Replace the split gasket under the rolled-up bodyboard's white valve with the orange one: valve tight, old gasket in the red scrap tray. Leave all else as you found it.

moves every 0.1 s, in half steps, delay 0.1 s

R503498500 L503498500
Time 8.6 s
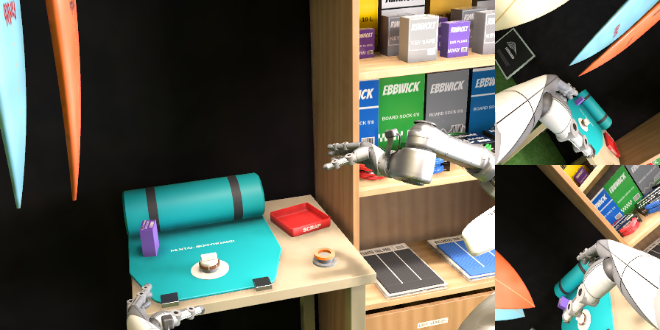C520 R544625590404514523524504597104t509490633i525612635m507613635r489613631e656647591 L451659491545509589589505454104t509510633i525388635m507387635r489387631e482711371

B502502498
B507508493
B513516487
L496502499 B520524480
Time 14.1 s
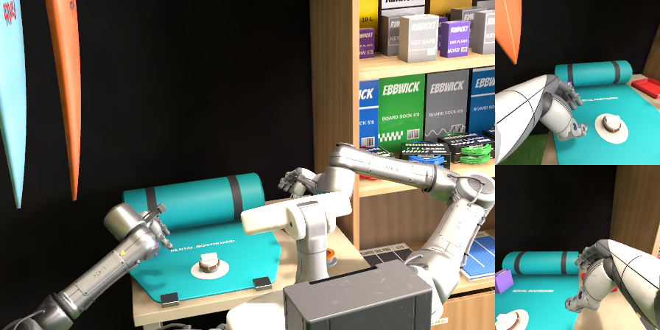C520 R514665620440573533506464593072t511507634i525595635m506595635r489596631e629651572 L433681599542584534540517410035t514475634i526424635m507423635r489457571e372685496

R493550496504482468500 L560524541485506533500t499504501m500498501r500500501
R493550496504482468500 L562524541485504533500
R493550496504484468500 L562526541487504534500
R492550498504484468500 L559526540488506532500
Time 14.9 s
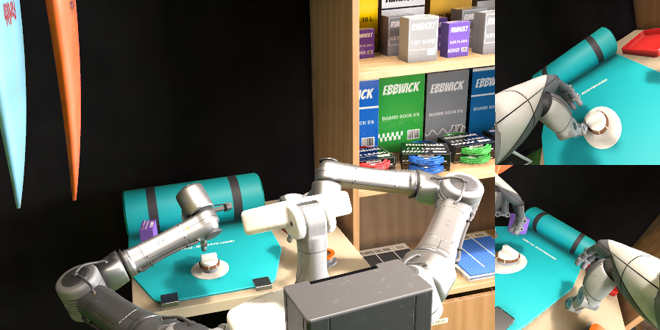C520 R512689619474593527466465587072t511507634i525595635m506595635r489596631e622653577 L455692615501599514525513404037t514476634i525423635m507423635r489457571e395676531

R495524496501492484500
R497514497501494490500 L500498500500500500500
L499498497
R499500497
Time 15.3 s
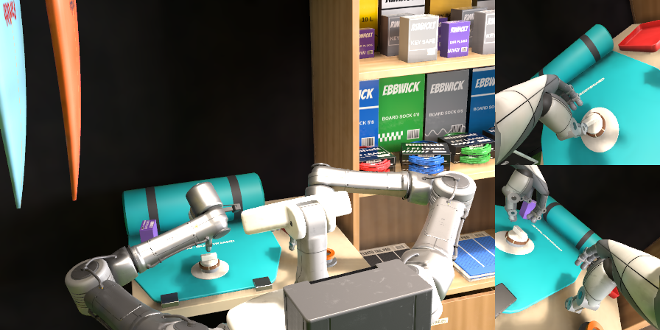C520 R512695619485595527456469584072t511507634i525595635m506595635r489596631e619653579 L457694617497599512524512404037t514476634i525423635m507423635r489457571e398675534

hold
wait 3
R499496497 L499496497
R499496496 L499496496
hold
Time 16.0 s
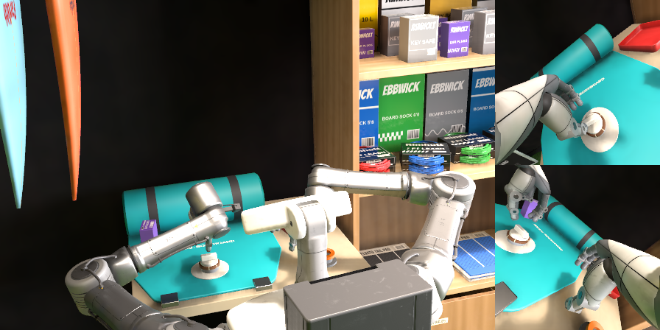C520 R512695619485595527455469584072t511507634i525595635m506595635r489596631e618653579 L457694617497599512524512404037t514476634i525423635m507423635r489457571e398675534

hold
hold
L498504499498500499500t501496500i500502500m500503500
L497512501496502499500t501494500i500505500m500505500
L499526504494502498500t501494500i500505500m500505500
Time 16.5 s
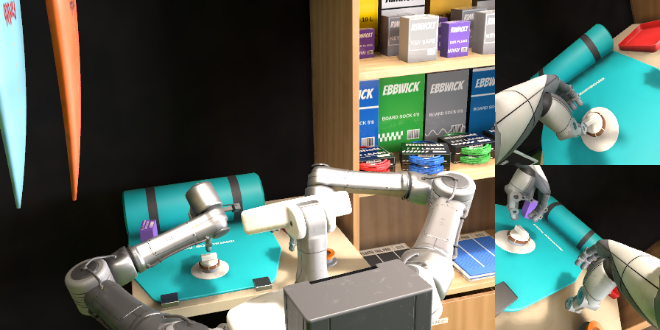C520 R512695619485595527455469584072t511507634i525595635m506595635r489596631e618653579 L457694617497599511524512404036t514475634i525423635m507423635r489457571e398675533

L498536506490502499500t501495500i500505500m500505500
L500540506488504498500t501496500i500505500m500505500
L501538504490504497500t501496500i500505500m500505500e505510504
R499498497 L497528503492502498500t501496500i500505500m500505500
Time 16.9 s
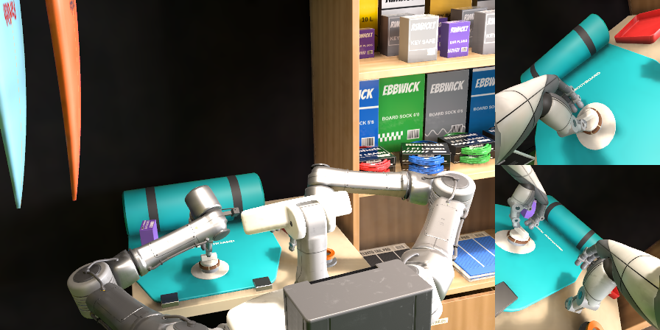C520 R512695619485595527455469584072t511507634i525595635m506595635r489596631e618653579 L457701618498600504522505403022t515468634i525429635m507430635r489457571e399678534

L497518501494502498500t501496500i500505500m500505500
L498508499t501496500i500505500m500505500
Lt501496500i500505500m500505500
Lt500499500i500501500m500501500
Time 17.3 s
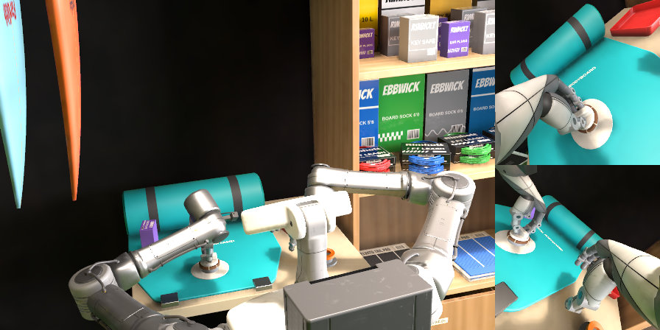C520 R512695619485595527455469584072t511507634i525595635m506595635r489596631e618653579 L457706619500600500520500402012t516464634i526435636m507436636r489457571e399679534

L499498497500498500500t501485495i498508497m500508496r500500498
L499498497500490500500t503470487i497515494m499515492r500500497
L501498498500478500500t505461480i496520491m499520489r500500497
L501498498500462500500t505462480r500500497
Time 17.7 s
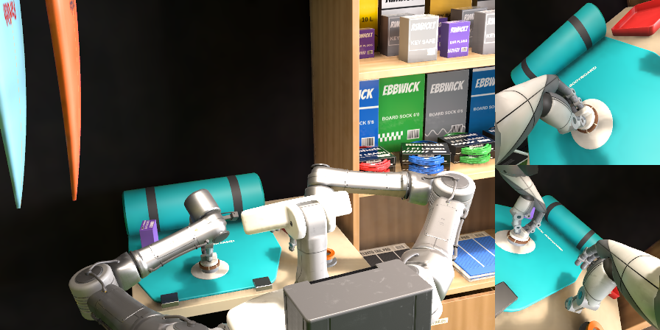C520 R512695619485595527455469584072t511507634i525595635m506595635r489596631e618653579 L457706619500600500523500403009t516462634i525437635m507437636r489457570e399679535

L501498498500448500500t505461479i497520491m497521488r500500497
L503498499500434500500t505461480r500500497e545474536
L503498499500422500500t505461480i497518493m494523488r500500497e547436536
Re497500501 L503498499502416501500t505461479i495517493r500499497e553412536
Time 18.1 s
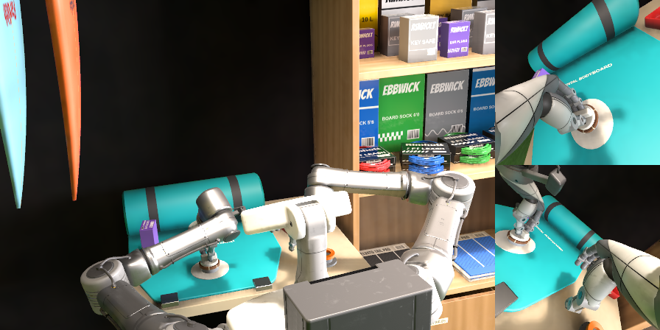C520 R512695619485595527455469584072t511507634i525595635m506595635r489596631e618653579 L456706619500600500556500417008t517462634i527439635m509436635r489457566e405677539

L503498499501418503500t505461479r500499497e559410532
L501498498499430502500t506460479i496518492r500499497e560424528
L501498498500446500500t506461479r500499498e550444520
L501498498500470500500t506461479r500499498
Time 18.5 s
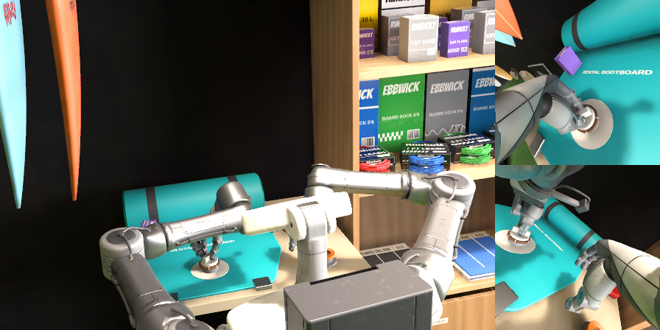C520 R512695619485595527455469584072t511507634i525595635m506595635r489596631e618652579 L457706619499600500591501460008t517462634i525439635m510437635r489456562e416660546

L501498498500488500500t506461480r500498499
Lt506461480
Lt506461480
L500498500500502500500t504470486i497514494m496518491
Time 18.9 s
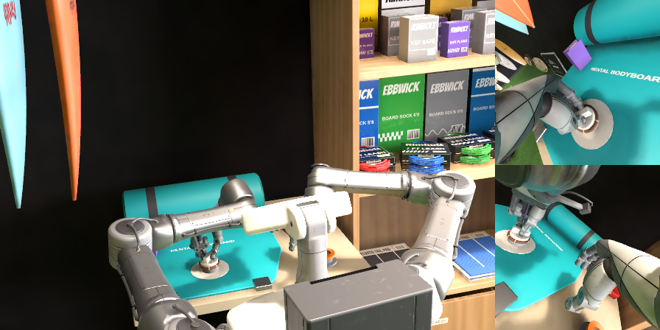C520 R512695619485595527455469584072t511507634i525595635m506595635r489596631e618652579 L457706618499600500596501473008t517462634i526439635m510437635r489454560e420656547

L500498500500506500500t501489497i499505499m498506498e501488498
L498498499501512498500t500501500i500499500m500499500e492482493
L498500499501522498500
L500502500500530500500m501499500
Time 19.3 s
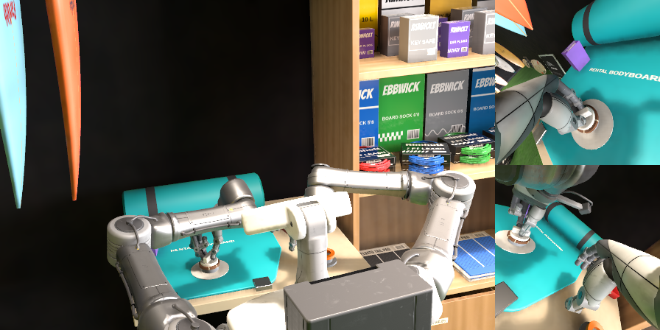C520 R512695619485595527455469584072t511507634i525595635m506595635r489596631e618652579 L457706619500600500595501469010t516463634i526438636m510436636r489453560e419654546

L505502512500528500500t500500499i500499500m500499500
L508500528500522500500t500502500i500498500m500496500
L502500540500518500500t499505500i500494500m500492500r500502503
L485500546500516500500t499508500i500489500m499489500r500503506
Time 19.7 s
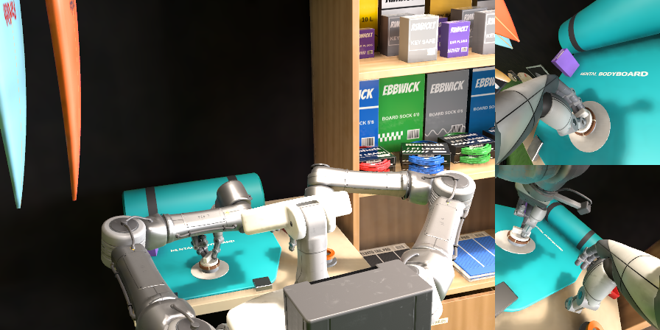C520 R512695618485595527455469584072t511507634i525595635m506595635r489596631e618652579 L457706622500600500587500451014t516466634i526436636m510435635r489453560e417654545

L461500536503514499500t498510499i500489500m497489500r500503507
L443498520503514499500t499509499i500491500m497492500r500501506e469500484
L439498493502514501500m498496500r500500505
L447498468502514501500t500501499
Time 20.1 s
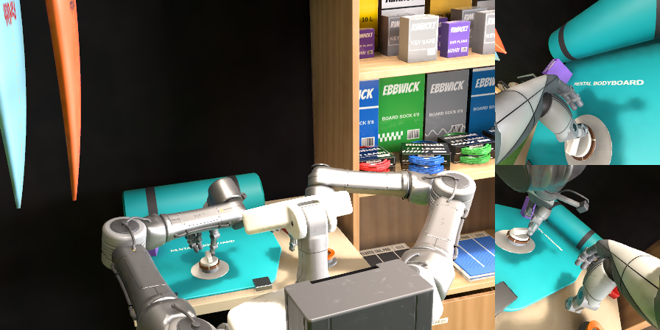C520 R512695619485595527455469584072t511507634i525595635m506595635r489596631e618652579 L452706630500600500581500442041t513481634i526424636m508422635r489457568e415654544

L472498451500514500500t500499500
L499500443500514500500t500501500r500500501
L530500451500512500500t500501501m500501500
L550498468500510500500
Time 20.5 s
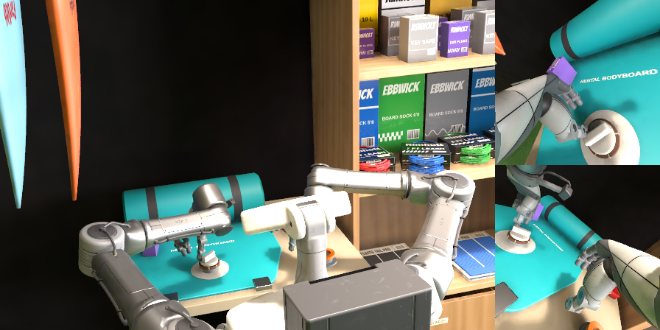C520 R512695619485595527455469584072t511507634i525595635m506595635r489596631e618652579 L445706622500600500575501434040t514478633i526422636m507421635r489456571e404653537

L558498496500508500500e529494520
L555500520500506500500
L536500543500506500500
L514498555500506500500
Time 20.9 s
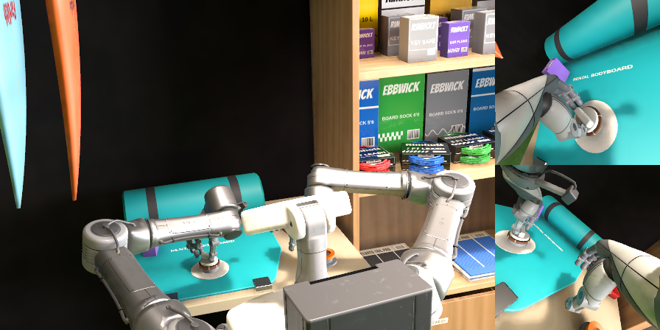C520 R512695619485595527455469584072t511507634i525595635m506595635r489596631e618652579 L456706620500600500571501430040t514478634i526422636m507422635r489456571e408652540

L485496552500506500500
L460498540503508499500t501494500
L444498516503508499500t501493500
L440498489502506501500t501491500
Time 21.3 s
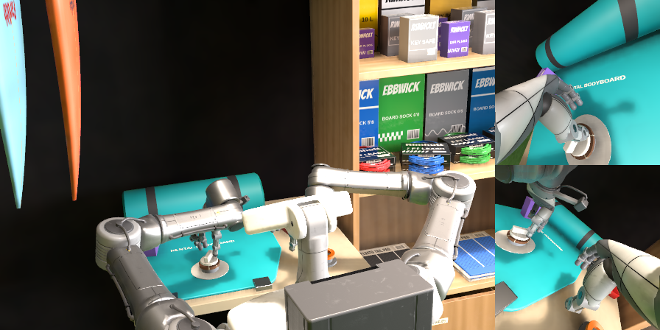C520 R512695619485595527455469584072t511507634i525595635m506595635r489596631e618652579 L455705631500600500567500426046t513484634i526422636m507422635r489456571e413654543

L453500464502506501500t501492500
L475500446502508501500e454494466
L504498441500508500500t500499500
L529498448500508500500
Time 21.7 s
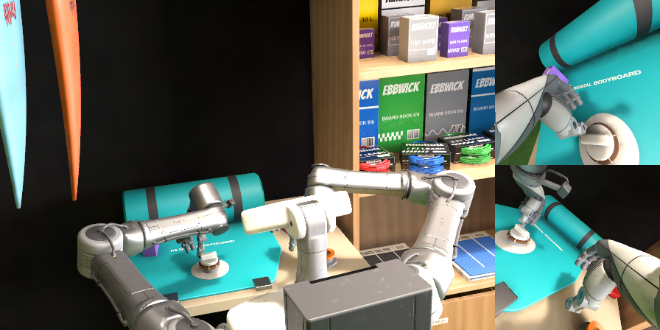C520 R512695619485595527455469584072t511507634i525595635m506595635r489596631e618652579 L446705626500600501563501423034t515472634i526422636m507422635r489456571e403654536

L550500470498508499500t499506500
L559500494498506499500t499508500
L555500524500508500500t499508500
L540500545500508500500t499508501
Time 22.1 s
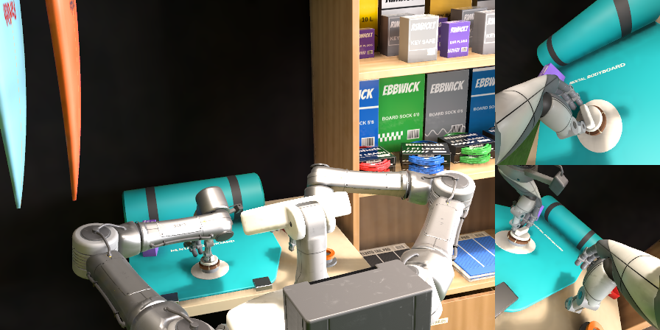C520 R512695619485595527455469584072t511507634i525595635m506595635r489596631e618652579 L454705619500600500559500419034t515472633i526422636m507422635r489456571e403653536

L514500555500506500500t499505501e539504527
L487498553500506500500t500501500
L461498538502506501500t501497500
L446498518503508499500t501493500
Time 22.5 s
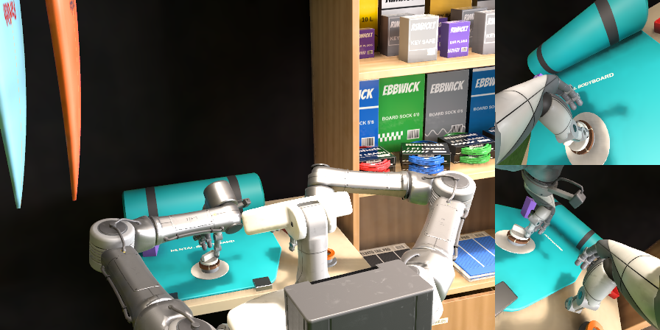C520 R512695619485595527455469584072t511507634i525595635m506595635r489596631e618652579 L458705629500600499555499416047t513485635i526422636m507422635r489456571e411653541

L443498488503508499500t502491500
L451500463502506501500t501491499
L475500446502506501500t501494499
L503500440502508501500e467494473
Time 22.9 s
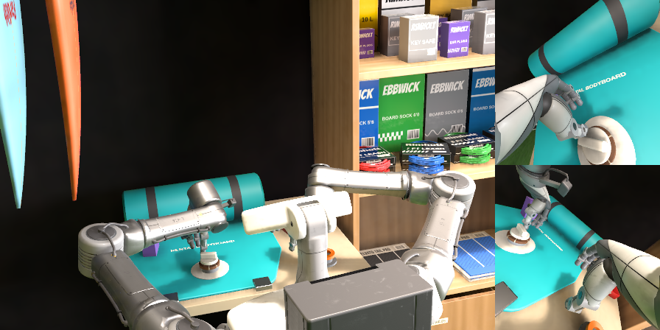C520 R512695619485595527455469584072t511507634i525595635m506595635r489596631e618652579 L448705629500600500551500414038t514476634i526422636m507422635r489456571e403654537

L531498449500508500500t500502500
L550498468500508500500t499505501
L558500498498508499500t499507501
L553500524498508499500t499505501
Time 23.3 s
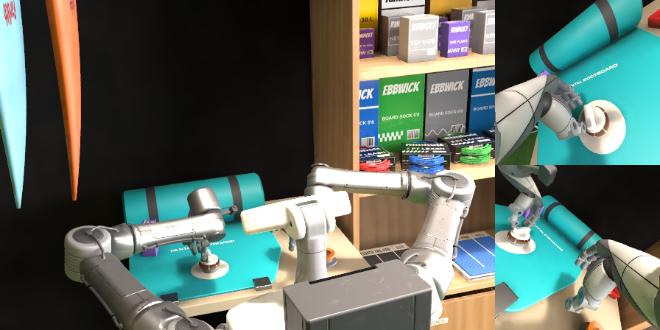C520 R512695618485595527455469584072t511507634i525595635m506595635r489596631e618652579 L453705619500600501546501411035t515473633i526422636m507422635r489456571e399653533

L535498543500508500500t499505501
L510496554502506501500
L482496549502506501500t500499500e520502515
L461496538502508501500
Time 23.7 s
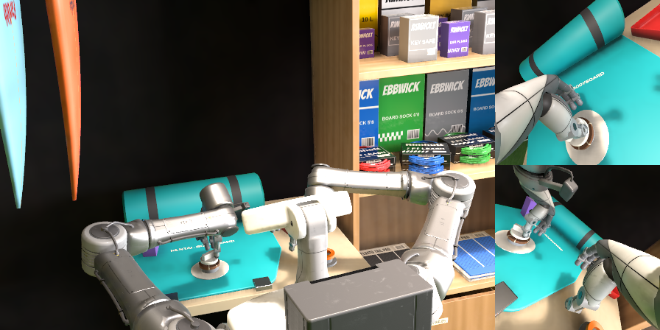C520 R512695619485595527455469584072t511507634i525595635m506595635r489596631e618652579 L460705627500600500541500409041t514479634i526422636m507422635r489456571e407654539

L446496512503508499500
L444498486501506498500
L457496463500506500500
L479498447500508500500
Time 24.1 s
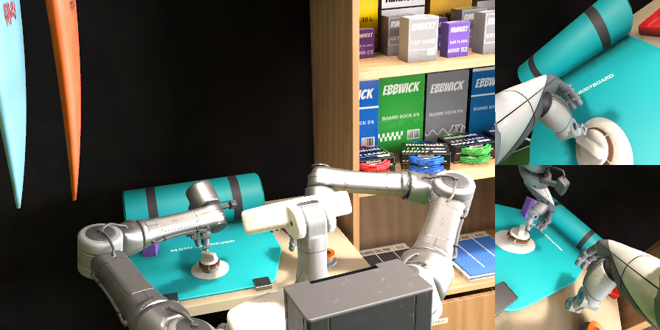C520 R512695619485595527455469584072t511507634i525595635m506595635r489596631e618652579 L451705631500600500536500407039t514477634i526422636m507422635r489456571e403654536

L508498444500508500500
L531498451500506500500
L551498472500506500500t500501500e513494511
L558498496500506500500e530492524
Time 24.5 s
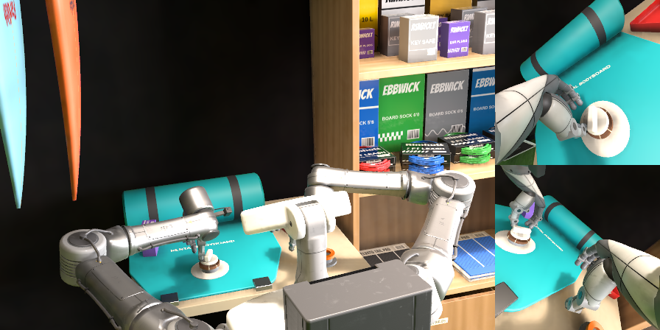C520 R512695619485595527455469584072t511507634i525595635m506595635r489596631e618652579 L451704621500600500531501405039t514477634i526422636m507422635r489456571e396654531

L548498513500508500500e531502527
L529498520500508500500e526508523
L497498497e498504499
L469498471e472500476
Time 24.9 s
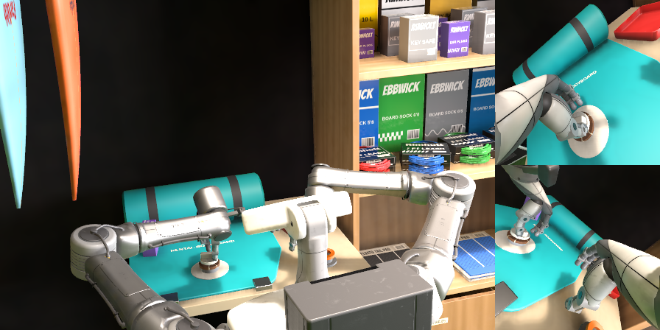C520 R512695619485595527455469584072t511507634i525595635m506595635r489596631e618652579 L461705622499600500526500403040t514478634i526422636m507422635r489456571e402653535

L469498471
L487498487
L501498498498500499500
hold
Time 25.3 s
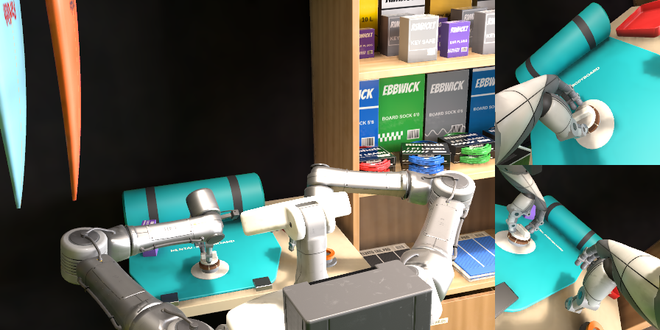C520 R512695618485595527455469584072t511507634i525595635m506595635r489596631e618652579 L456704619500600501526501403040t514478634i526422636m507422635r489456571e397653531

hold
Lt500498500i500503500m500502500
Lt501495500i500506500m500505500
Lt501495500i500506500m500505500
